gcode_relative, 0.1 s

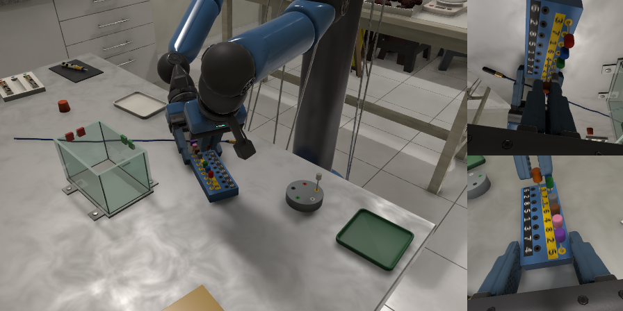R 518 228 842, 20 82 -53, 97 -24 0, 60. L 538 284 911, -12 -49 -86, 97 -24 0, 9. Camera 855 800 1321, -48 -65 -59, -81 59 0

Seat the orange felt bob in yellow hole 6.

T1 G91 G1 X0.0 Y0.0 Z0.0 A0.0 B0.0 C0.0 S49.8
T2 G91 G1 X0.7 Y1.4 Z-0.7 A0.0 B0.0 C0.0 S0.0
